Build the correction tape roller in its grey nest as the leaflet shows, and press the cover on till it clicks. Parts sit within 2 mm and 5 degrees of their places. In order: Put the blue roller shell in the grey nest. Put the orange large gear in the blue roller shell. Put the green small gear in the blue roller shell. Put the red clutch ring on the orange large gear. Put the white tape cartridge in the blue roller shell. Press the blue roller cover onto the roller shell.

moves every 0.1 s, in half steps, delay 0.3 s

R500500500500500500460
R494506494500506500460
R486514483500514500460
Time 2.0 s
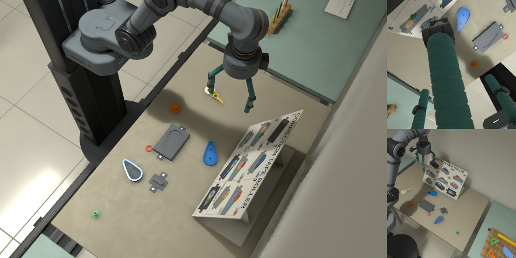C561 R541744419500600500445500417128e491673451

R470530461500528500460
R454550440500544500460
R444568430500552500462
R445580433500552500500
R462584453501538498500
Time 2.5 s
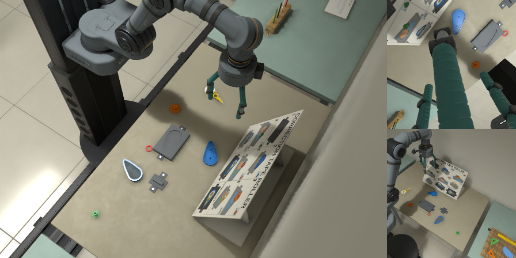C561 R536749413500600500433500426104e489673450

R479586473498520499500
R491588489498508499500
R501586498498502499500
R502588501
R502586501
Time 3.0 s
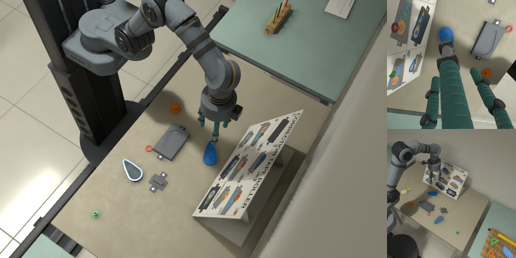C561 R526772400500600501412500453071e488676441

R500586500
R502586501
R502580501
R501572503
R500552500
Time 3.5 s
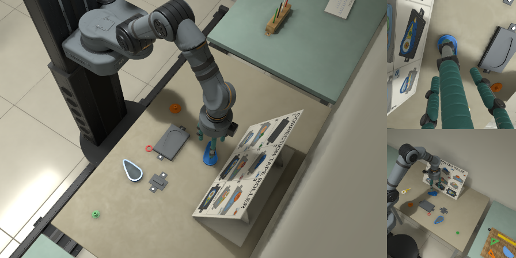C561 R526795400500600501411500454071e494683434

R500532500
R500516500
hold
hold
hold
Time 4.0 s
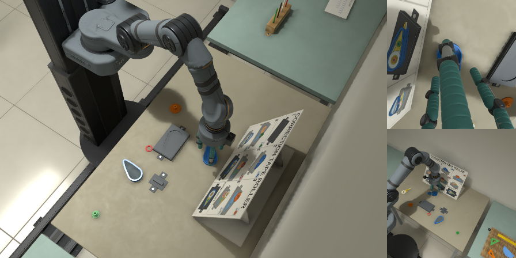C561 R526810400500600500411500453071e500691429

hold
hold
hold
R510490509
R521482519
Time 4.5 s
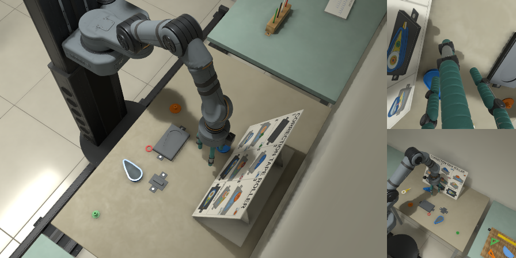C561 R526811400500600500412500453071e500692429

R541482538
R557492553500502500500
R560508556
R552520548
R534524531
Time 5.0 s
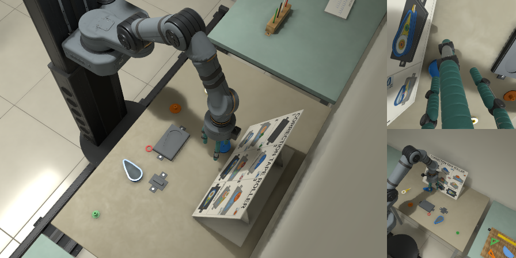C561 R532807406500600500411500454071e502690433

R518520516
R506512506
hold
hold
hold
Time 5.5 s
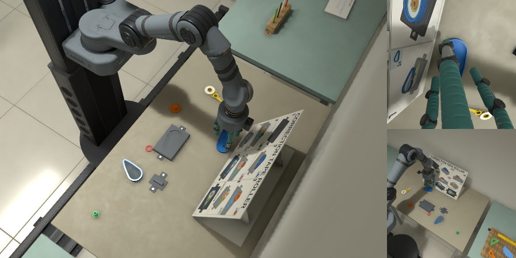C561 R542812415500600500411500454071e510694440

R492504491500506500500
R484510485500510500500
R484522485500508500500
R490532491500504500494
R497530497500502500500
R500522500
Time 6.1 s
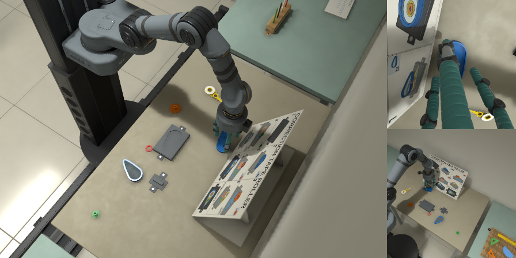C561 R541813414500600500410500457071e510695438

R501510498
hold
R500500500
R499500502500500500486
hold
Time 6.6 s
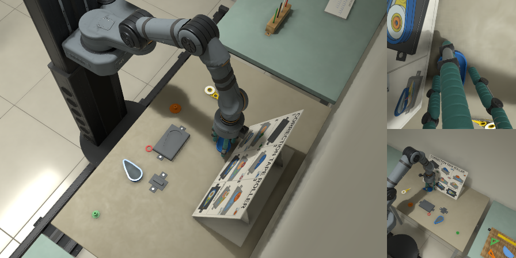C561 R539820413500600500409500459065e511699436

R500500500
hold
hold
hold
R500500500500500500493
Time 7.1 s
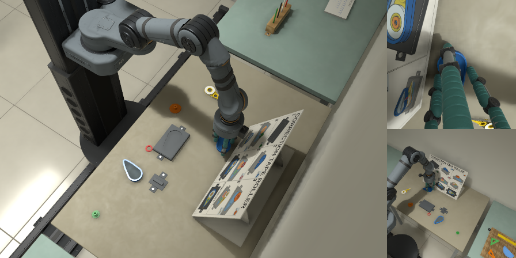C561 R539820413500600500409500459056e511699436

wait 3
R500500500500500500504
hold
hold
R500488500
R500474500
R497458501500494500500
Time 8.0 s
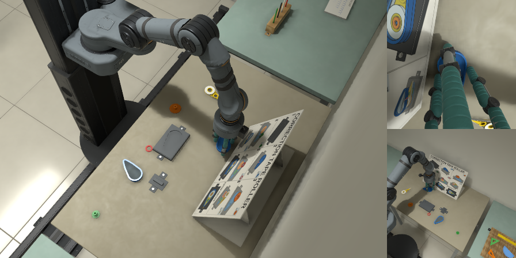C561 R539820413500600500409500459055e511699436

R493452502500486500500
R481466507500468500500
R470484508500448500500
R457496510499426502500
R450498512501412503500
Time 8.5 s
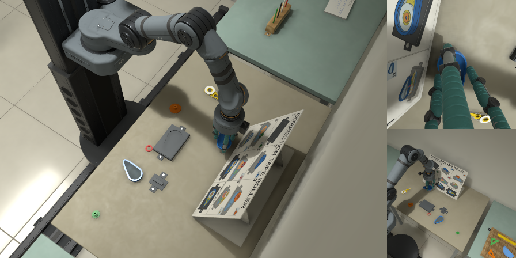C561 R539812413501600500411500455055e508693438

R445500515502406501500
R445500515500402500500
R447500515500404500500
R447500515501404503500
R445502515501404503500
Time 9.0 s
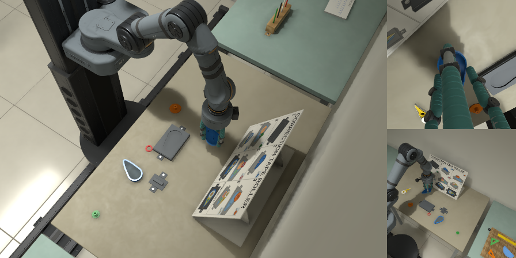C561 R527810416501600500460500408055e501686437

R446500513499404502500
R447500515499404502500
R447500515499402502500
R447500515502404501500
R448502513502408501500
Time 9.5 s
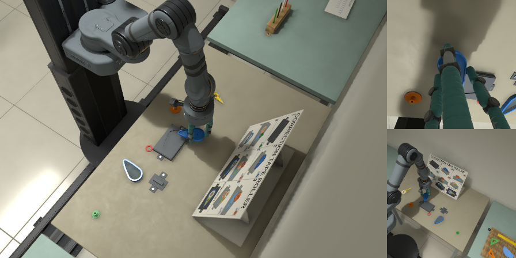C561 R513810419501600500547499412055e494681435

R455508511501422503500
R466514508499440502500
R482518505500464500500
R491518503500484500500
R497512501
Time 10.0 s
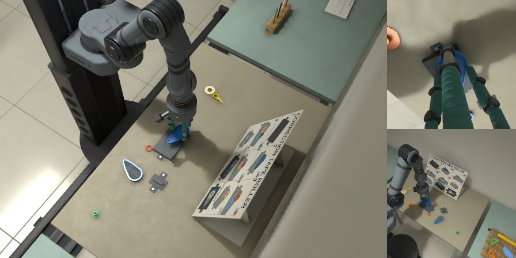C561 R499810423500600500597500478055e487679432

R500504500500498500500
hold
hold
R496500499
R492502498500498500500
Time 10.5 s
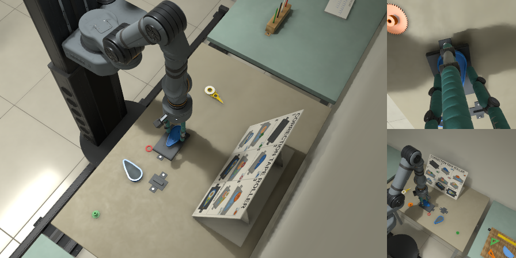C561 R497814423500600500600500495055e489682430

R492504498
R497508497
R501510496e498510493
R501510498
R499510502
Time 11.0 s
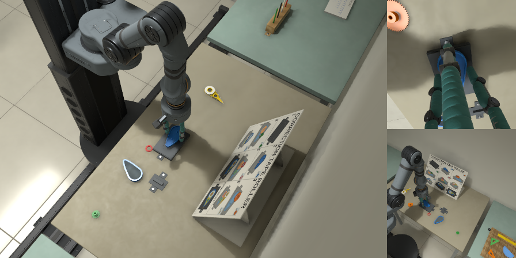C561 R495814423500600500600500496055e488682429

R499510504
R499500502
hold
hold
hold
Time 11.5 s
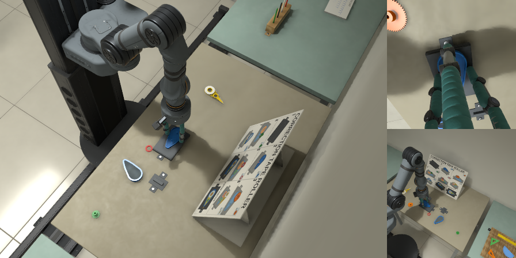C561 R496816423501600499600499496055e489683428

hold
hold
R499500502
R499496502
R498494499
R497496495
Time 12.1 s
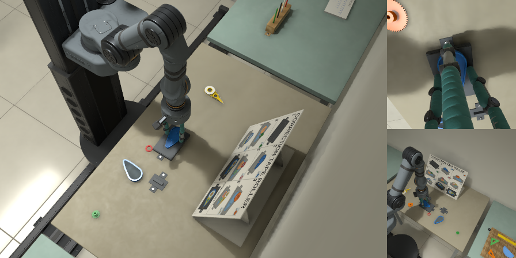C561 R495816423500600500600500496055e488683428

R494500492
R495500490500502500500
R493500489
R493500489500502500500e488502492
R494502492e486502491
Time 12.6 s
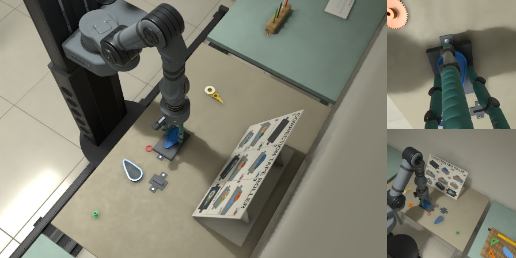C561 R494815422500600500600500496055e487683428

R497506495e492504491
R500510500e499508491
R502512501e500510492
R500510500e502508494
R500500500
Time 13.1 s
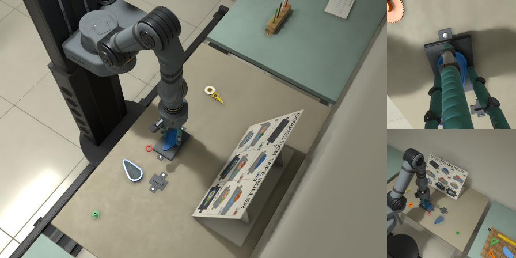C561 R493816420500600500600500495055e485683426

hold
hold
R500500500
hold
hold
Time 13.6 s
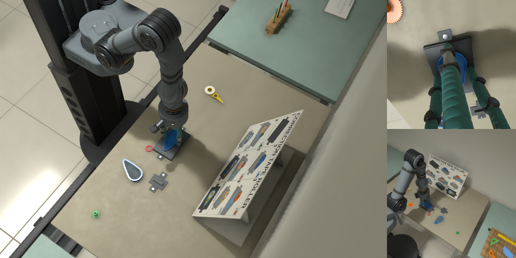C561 R493817420500600500600500495055e485684426

R500500500500500500510
hold
hold
hold
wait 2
R500488500
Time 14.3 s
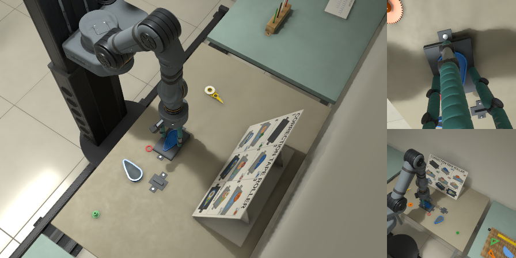C561 R493817420500600500600500495065e485684426

R499474502
R500460506500504500500e460470527
R499454516500514500464e455468536
R498466541502532501500e471474541
R500484567502550501500e490486545
R501496580500558500500e497494551
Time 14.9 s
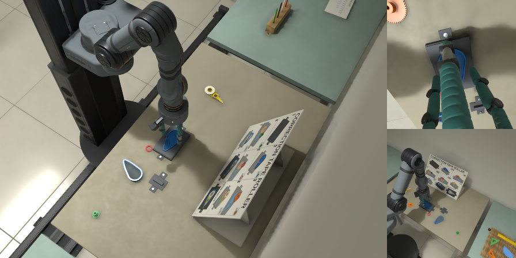C561 R494812421500600500600500494065e481680429

R498500581500560500500e492498552
R498502581502562501500e493504550
R498512581503560499500e503510551
R499522577503556499500e513518546
R500524554502540501500e514520529
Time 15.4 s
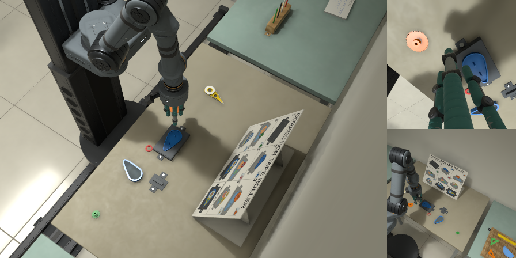C561 R493807437500600499588499452034e476676442

R499522529502522501500e514520515
R500514513e507512504
R499506504503502499500
hold
hold
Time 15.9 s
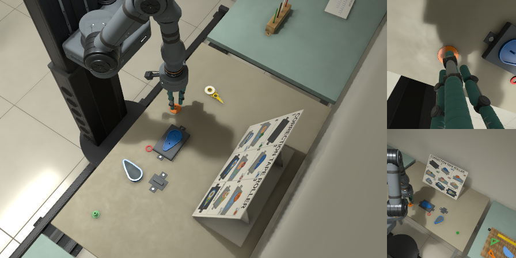C561 R493811453500600499561499421029e479680453

R504506501
R506512502
R504522501
R500528500500500500494
R500524500
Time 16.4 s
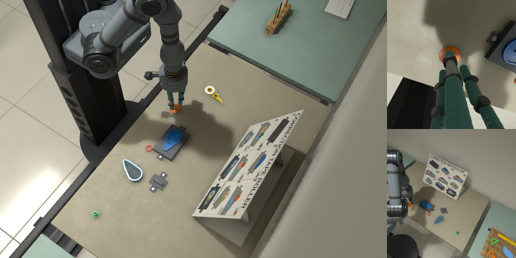C561 R493813454500600500560500420029e479681453

R500516500
hold
R500502500
hold
R500500500500500500486
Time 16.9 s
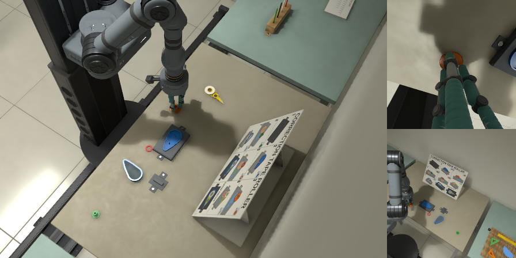C561 R493819454500600500560500420023e484686453

Re474506496
hold
hold
hold
hold
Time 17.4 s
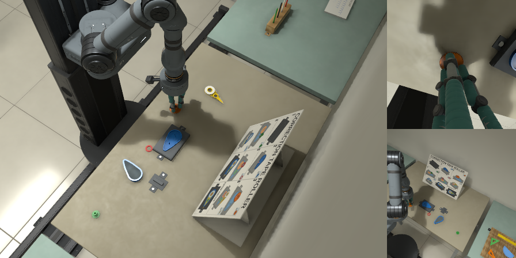C561 R493819454500600500560500420019e484686453

R499500502500500500495
hold
R500500500
hold
hold
